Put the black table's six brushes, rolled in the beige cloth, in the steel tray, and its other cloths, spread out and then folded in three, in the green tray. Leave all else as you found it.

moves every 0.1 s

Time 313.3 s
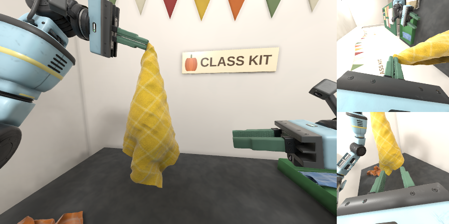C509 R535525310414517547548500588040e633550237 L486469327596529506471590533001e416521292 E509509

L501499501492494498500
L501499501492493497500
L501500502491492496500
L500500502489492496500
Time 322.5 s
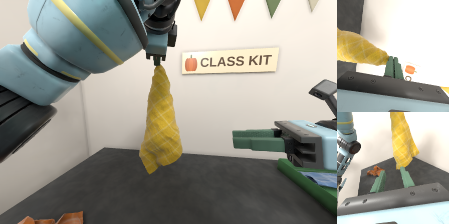C509 R535525310414517547548500588040e633550237 L490474348489537592505408538001e441507286 E509509

hold
hold
hold
hold
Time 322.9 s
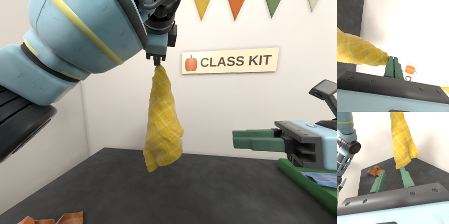C509 R535525310414517547548500588040e633550237 L490474348489537592505408538001e441507286 E509509

hold
R500500500500499500500 L500499499500501500500
L500499498500502500500
R500500501500499500500 L499499498500505500500
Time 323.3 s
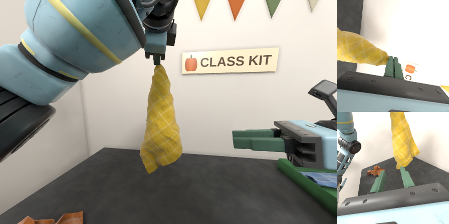C509 R535525310413517546547500588040e633550237 L490474347492537592506408538001e441507286 E509509

R500499501500498500500 L499499497500508500500
R499499501500497499500 L499498496500510500500
R499500502499497499500 L499497495500511500500
R499500502499497500500 L499496493500513499500
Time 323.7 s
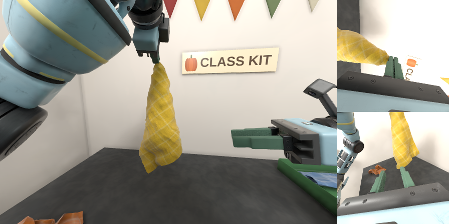C509 R535525311411518543543500590040e632550239 L490473345506537593512408536001e435509288 E509509

R499500502500497500500 L498496493500515499500
R499499502500497499500 L498497493500516500500
R500498503500496499500 L498496492500516500500
R500498502500496499500 L498496492500517500500
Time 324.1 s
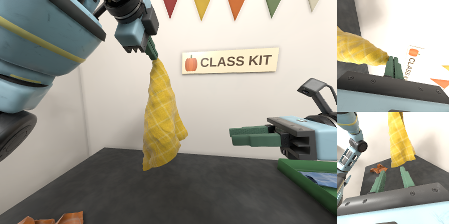C509 R535524312409519538538500592040e631551242 L489471342529537588520407532001e428513290 E509509

R500500503500496499500 L498496492500517500500
R499499503500496500500 L498496492500517500500
R499499503499497500500 L498497492500516500500
R500499502499497499500 L498497492500515500500
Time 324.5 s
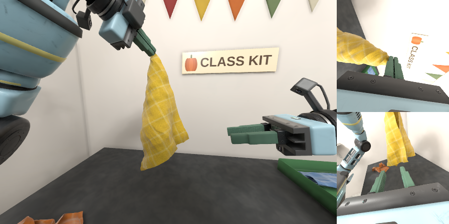C509 R534524313408520533534501594040e629552245 L488470338550537578527408527001e423516291 E509509

R500499502500497499500 L498497493500515500500
R499499503500497500500 L498497494500514500500
R499499503500497500500 L498497494500514500500
R500499503500497499500 L499496493500515500500
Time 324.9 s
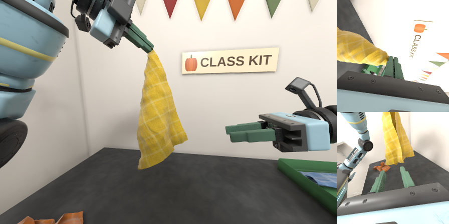C509 R534524314406521528529500596040e627552248 L487469335566537566533408520001e420518292 E509509

R500499503500496499500 L498496492500516500500
R500499503500496499500 L498497492500517500500
R499500504500496499500 L497497493500517500500
R499499504500496499500 L498496492500516500500
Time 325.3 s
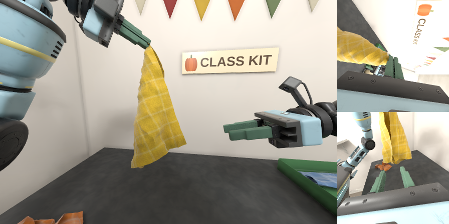C509 R534524316405523522523500597040e625552251 L486467332580537547537408511001e420519292 E509509

R500499504500497500500 L498496492500516500500
R500498503500497500500 L497496492500516500500
R500499503500497499500 L497497493500515500500
R500499503500497499500 L497497493500514500500
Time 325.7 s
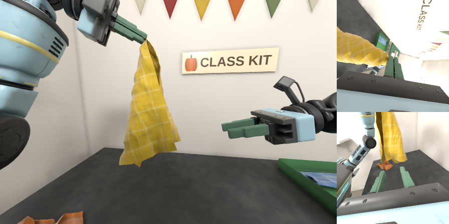C509 R534523318405524518519500598040e622552254 L485465329589538527538408502001e422518292 E509509

R500499503500497500500 L498498494500512500500
R500499503500497500500 L498498495500510500500
L498498496500509500500
R499500501500499499500 L498498497500506500500
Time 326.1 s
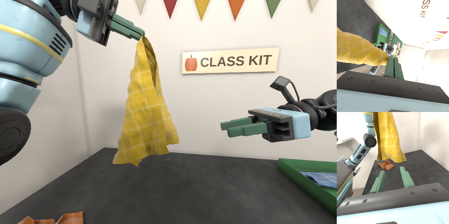C509 R534523319404524515515500599040e620552256 L483464327592537513538408496001e424515291 E509509

R499500501 L499499498500503500500
L500500499500502500500
hold
hold
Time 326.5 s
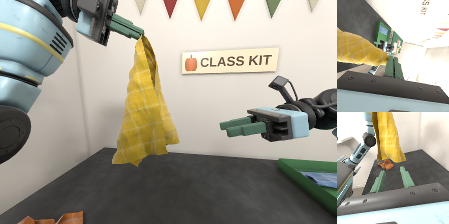C509 R534523319404524514515500599040e620552256 L483464326592537511538408495001e424514290 E509509

hold
R492501488499500500495
R484502476499501499490
R476503469e510495488
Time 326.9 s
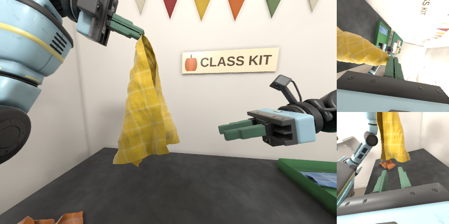C509 R529523312404525515516500599030e622552255 L483464326592537511538408496001e424514290 E509509

R472503469500501499500e507492491
R470505478500501499500
R469505489500501499496
R468505495500501499500
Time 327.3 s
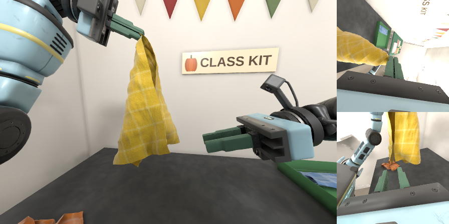C509 R516525304405526516517500599026e622549254 L483465326592537511538408496001e424514290 E509509

R468504497500501499500
R474504498
R483503499500500499500
R492501499
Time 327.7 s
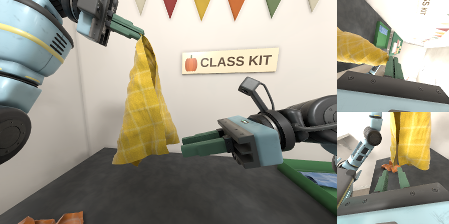C509 R506527303405528517517500598026e617546258 L483465326592537511538408496001e424514290 E509509

R498500500
R500500500
hold
R499500500
R494501501
R488502502
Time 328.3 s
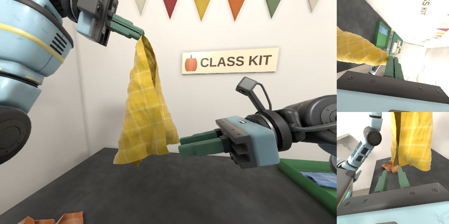C509 R504527303405528517518500598026e616545259 L483464326592537511538408496001e424514290 E509509

R481503503
R477503504
R479503504
R485502503500501500500
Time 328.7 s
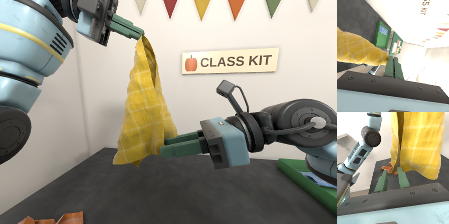C509 R496528304405528517517500598026e611544264 L483465326592537511538408496001e424514290 E509509

R493502502
R498500500
hold
R500500500500500500474
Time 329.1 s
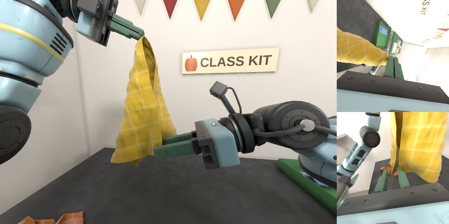C509 R494528305405528517518500598026e609543265 L483465326592537511538408496001e424514290 E509509

hold
hold
hold
hold
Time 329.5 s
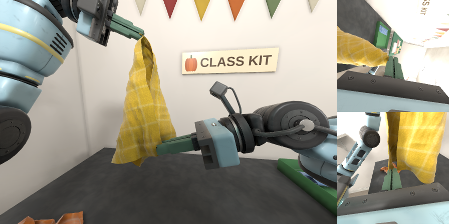C509 R494528305405528517518500598002e609543265 L483465326592537511538408496001e424514290 E509509

hold
hold
R499500500
hold
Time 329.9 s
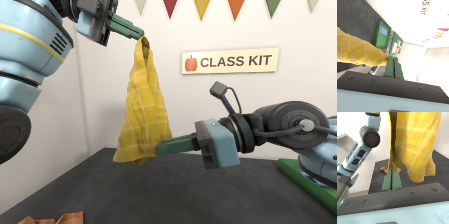C509 R493528305405528517518500598002e609543265 L483465326592537511538408496001e424514290 E509509

hold
hold
hold
hold
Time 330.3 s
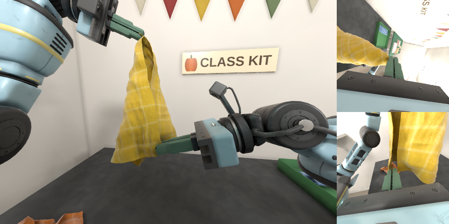C509 R493528305405528517518500598002e609543265 L483465326592537511538408496001e424514290 E509509

hold
hold
hold
hold
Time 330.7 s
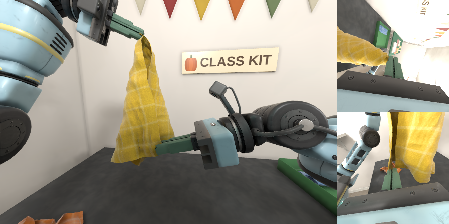C509 R493528305405528517518500598002e609543265 L483465326592537511538408496001e424514290 E509509

hold
hold
hold
hold
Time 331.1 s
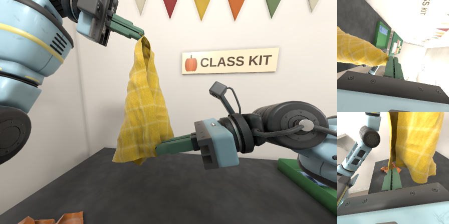C509 R493528305405528517518500598002e609543265 L483465326592537511538408496001e424514290 E509509

hold
hold
hold
hold
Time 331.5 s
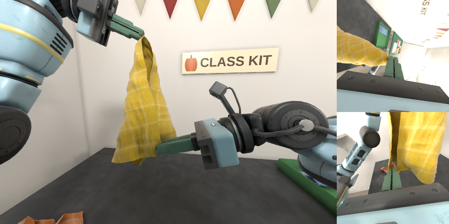C509 R493528305405528517518500598002e609543265 L483465326592537511538408496001e424514290 E509509

hold
hold
hold
hold
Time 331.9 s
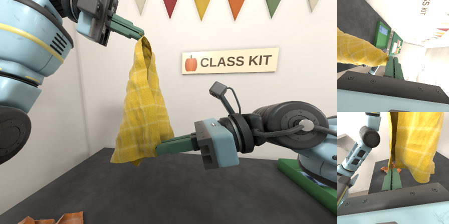C509 R493528305405528517518500598002e609543265 L483465326592537511538408496001e424514290 E509509

hold
hold
hold
hold
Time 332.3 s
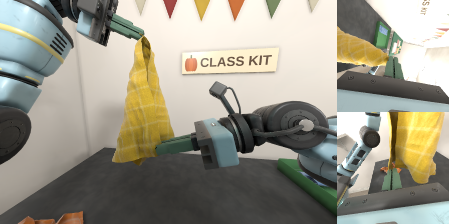C509 R493528305405528517518500598002e609543265 L483465326592537511538408496001e424514290 E509509

hold
hold
R506499501 L498503501
R513497502501500499500 L497507503501501501500
